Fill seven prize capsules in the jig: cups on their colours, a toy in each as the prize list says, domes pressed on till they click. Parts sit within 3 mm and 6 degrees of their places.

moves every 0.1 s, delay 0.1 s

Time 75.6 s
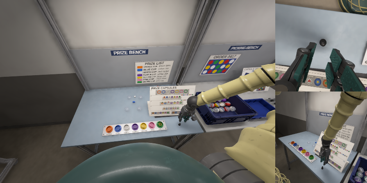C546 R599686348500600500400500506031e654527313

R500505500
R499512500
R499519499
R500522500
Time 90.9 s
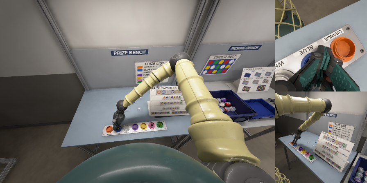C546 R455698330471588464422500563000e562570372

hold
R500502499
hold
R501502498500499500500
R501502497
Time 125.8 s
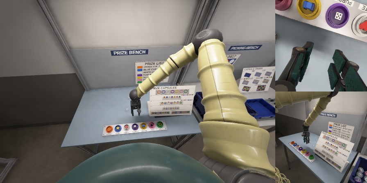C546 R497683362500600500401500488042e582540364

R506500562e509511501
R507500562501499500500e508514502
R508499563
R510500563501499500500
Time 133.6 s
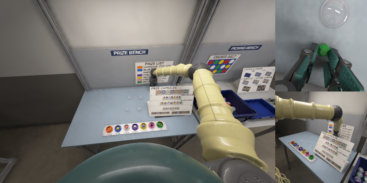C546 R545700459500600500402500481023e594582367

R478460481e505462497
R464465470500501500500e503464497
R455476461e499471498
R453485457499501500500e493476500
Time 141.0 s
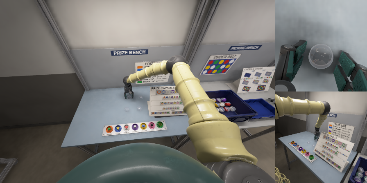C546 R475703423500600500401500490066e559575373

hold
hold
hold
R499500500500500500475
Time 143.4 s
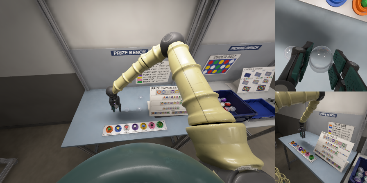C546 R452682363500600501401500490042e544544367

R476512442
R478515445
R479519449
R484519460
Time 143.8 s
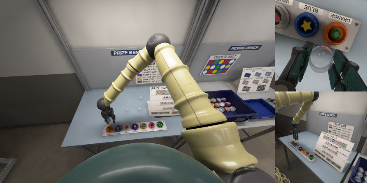C546 R443688338500600500401500490042e527545364

R490517475
R496512488
R499506496
R500501499500500500497
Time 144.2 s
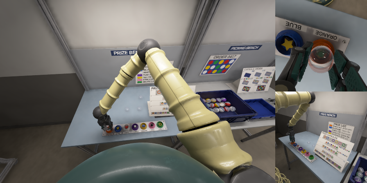C546 R439694328500600500401500490044e516550362

R500499500500500500505
hold
hold
R500500500
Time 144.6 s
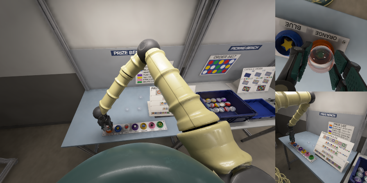C546 R439694328500600500401500490046e515550362

hold
hold
R500506500
R500511500500500500490
R500509500
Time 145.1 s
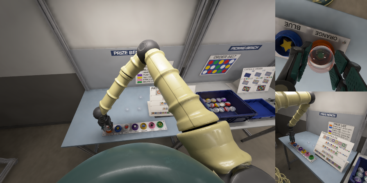C546 R439697328500600500401500490046e515552363

R500506500
R500506499
R501507499
R501510499
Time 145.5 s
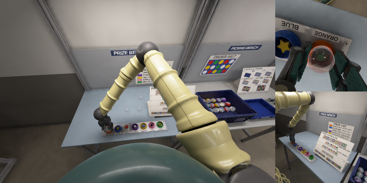C546 R438698329500600500401500490046e514553363

R501512499
R501512500
R501511500
R501507500
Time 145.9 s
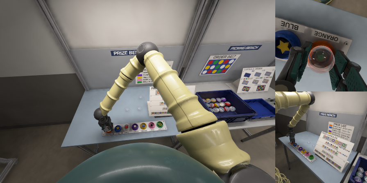C546 R438698329500600500401500490046e514553363

R500502500
R500498499
R501495499
hold
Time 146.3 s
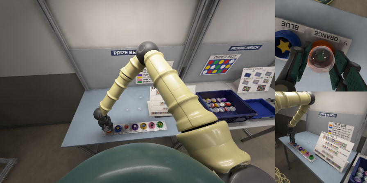C546 R439697328500600500401500490046e515552362

R500498500
hold
hold
hold
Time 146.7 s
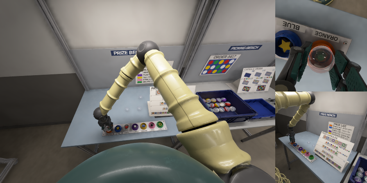C546 R439697328500600500401500490046e515552363

R500501500
R500502500e497500499
R500503500e497500499
R500504500500500500512e497501499
Re499502500
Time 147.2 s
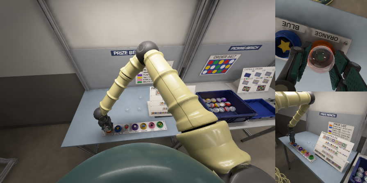C546 R439698328500600500401500490046e514552362

hold
hold
hold
hold
R500490499
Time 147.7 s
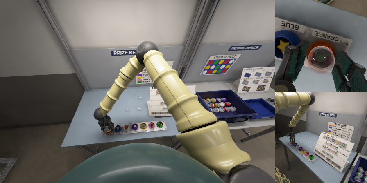C546 R439698328500600500401500490058e514553362

R501479502500500500507
R508471512
R516468525
R524475538
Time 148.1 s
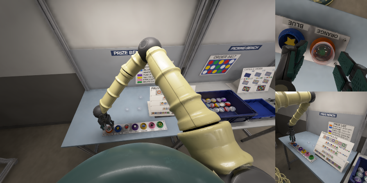C546 R441689332500600500401500490065e523544363

R531486547
R534494551
R533498551
R533502551
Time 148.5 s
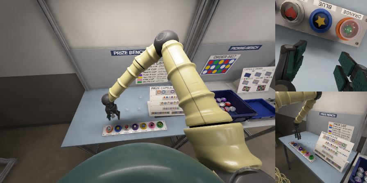C546 R454683353500600500401500489065e543542367

R533504551
R531505549
R528506544e526507502
R520507532
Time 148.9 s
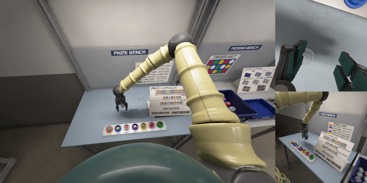C546 R466684372500600499401500490065e555546368

R511506519
R505504509501500500500
hold
hold
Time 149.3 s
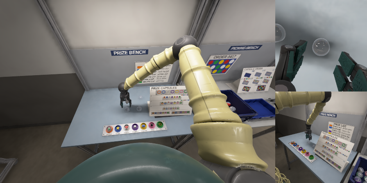C546 R473687383500600500401500489065e561548369

hold
R499507499
R499515499
R500523498
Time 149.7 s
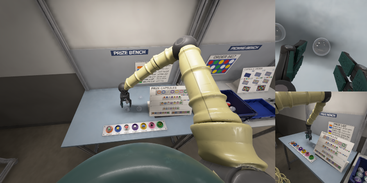C546 R472689383500600500401500490065e560550370

R500526499
R500525499
R500521499
R500517500
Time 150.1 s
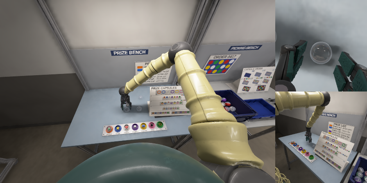C546 R472699382500600500401500489065e557556371

R500514499
R499508499
hold
R500500500
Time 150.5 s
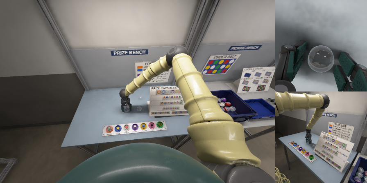C546 R472705382500600500401500490065e556561371

hold
hold
hold
R500500500500500500476
hold
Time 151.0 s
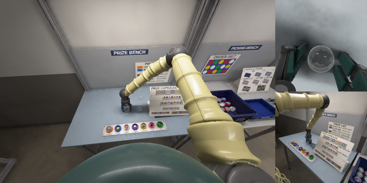C546 R472705382500600500401500490065e556561371

hold
hold
hold
hold
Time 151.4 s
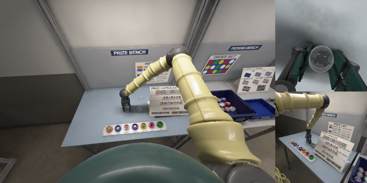C546 R472705382500600500401500490043e556561371

R500495499
R500486499
R498475496500500500497
R495463488500500500496
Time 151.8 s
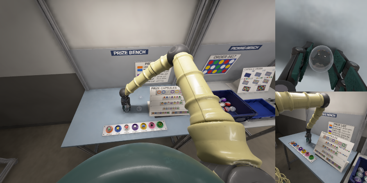C546 R472699381500600500401500490042e557556371

R492460475500500500508
R488465462500500499490e491466492
R485475452500500499510e483473493
R483486447e477480494
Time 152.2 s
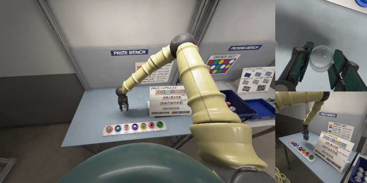C546 R468684366500600501401500489043e554543368

R483498445499500500497e471490496
R483509445499500500490e466501498
R484516448e462507498
R486520453
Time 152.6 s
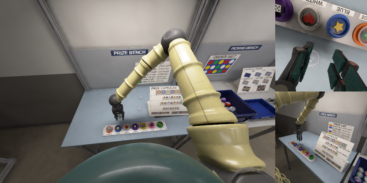C546 R461687342500600501401500490041e539541366

R489519464
R494513479
R498506493
R500501499
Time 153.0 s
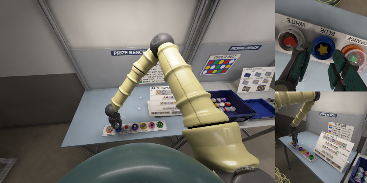C546 R458693332500600501401500490041e531545365

hold
hold
R500493499
R500484500500500500524
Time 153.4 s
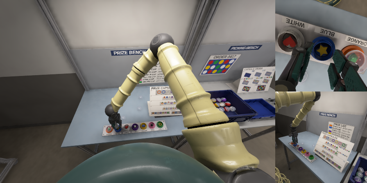C546 R458692332500600500401500490041e531545366

R503480513
R508483531
R512490544
R513499549499500500500
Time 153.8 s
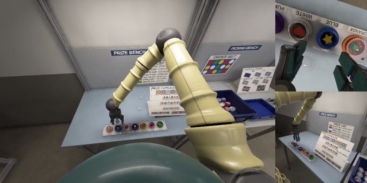C546 R461684344500600500401500489065e541540366

R511505541
R507507527
R503505513
hold
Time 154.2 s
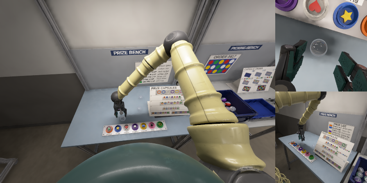C546 R464687357500600499401500489065e548543367

hold
R500507499
R501515499
R502522499
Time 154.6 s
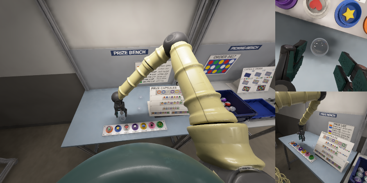C546 R464689357500600500401500489065e547544368

R503526500501500500500
R502525500
R501521499
R500518499
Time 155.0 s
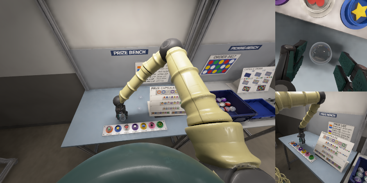C546 R465699357500600500401500490065e544551369

R500515500
R500508500
hold
hold
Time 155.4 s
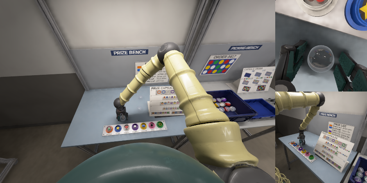C546 R465705357500600500401500490065e543556370

hold
hold
R500500500500500500476
hold
hold
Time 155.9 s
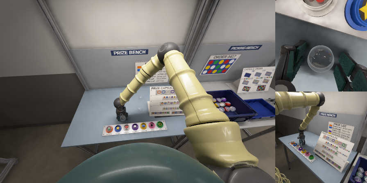C546 R465705357500600500401500490065e543556370

hold
hold
hold
R500495500
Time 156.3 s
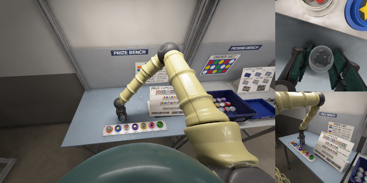C546 R465705357500600500401500490043e543556370

R499487500500500500497
R498474497
R498462493500500500496
R495462481500500499509
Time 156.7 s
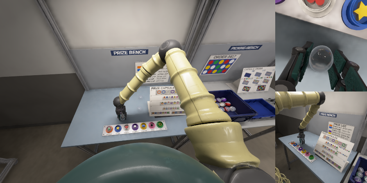C546 R465696356500600501401500490042e545547368

R488473464499500499490
R485491454499500499510
R485509455500500500490
R489517464500500500490
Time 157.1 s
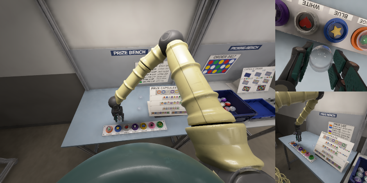C546 R461687343500600500401500490048e540542366

R494516477499500500490
R496510487
hold
R499501499
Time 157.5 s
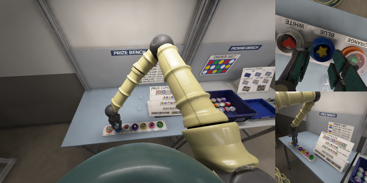C546 R457694331500600500401500490041e530547366

hold
R500500500
R500499500
hold
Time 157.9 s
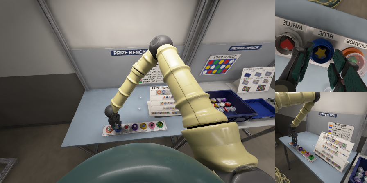C546 R457694331500600500401500490041e530547366

hold
hold
hold
hold
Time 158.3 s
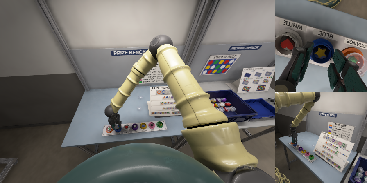C546 R457694331500600500401500490041e530547366

hold
hold
hold
hold
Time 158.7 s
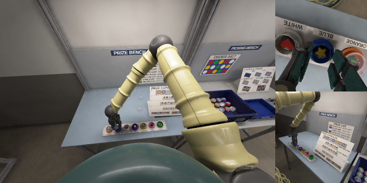C546 R457694331500600500401500490041e530547366

hold
hold
hold
hold
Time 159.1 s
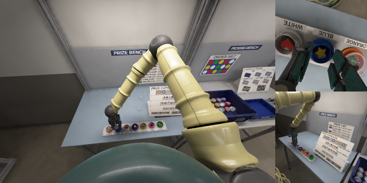C546 R457694331500600500401500490041e530547366

hold
hold
hold
hold
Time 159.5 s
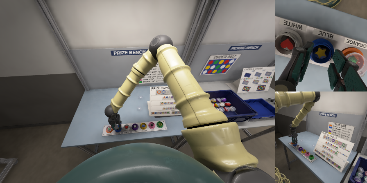C546 R457694331500600500401500490041e530547366

hold
R499490501500501500526
R498482504499503500500
R495481509495512500500
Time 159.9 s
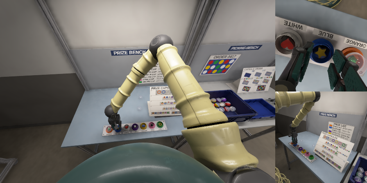C546 R457691331500600500400500491049e532544365

R493486514491520501500
R492489518488524502500
R491491519487524503500
R491491519487524504500
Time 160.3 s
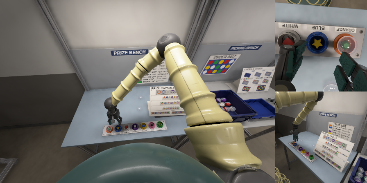C546 R455685337497599488401499516067e542546368

R491492518487523506500
R492494518487523507500
R492497518486522508500
R493499517487522510500
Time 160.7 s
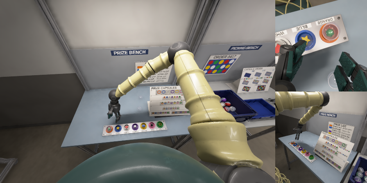C546 R450681346481593470415499553067e562561371

R493500516488522512500
R493501516488522513500
R494504515489522514500
R494506515491521515500e539539493
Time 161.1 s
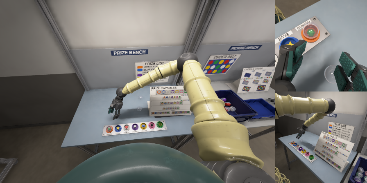C546 R447681353455581464438500578067e579576371

R493506515492521516500e537540491
R494507515493521517500e537545488
R494509513493521518500e536551485
R495510512494521519500
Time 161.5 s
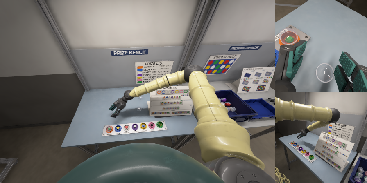C546 R444684360428564473465499594067e594595366

R496511509496520519500
R498510505499518517500
R499509501500515514500
R498508499500513513500
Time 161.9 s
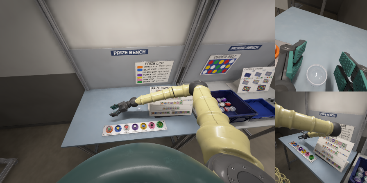C546 R443689364410542493492500600067e606618357

R499508498501511512500
R500506497501510510500
R500503498
hold
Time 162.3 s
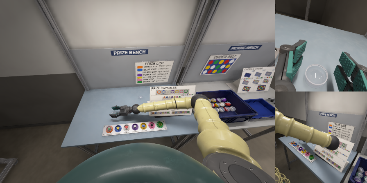C546 R443692364404528507508500600067e611636346

hold
hold
R500505500
R501512501500500501500
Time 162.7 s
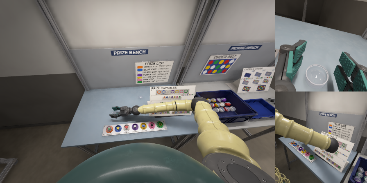C546 R443692364404528508508500600067e612638345

R501515501
R501513500
R500512500
R499511500
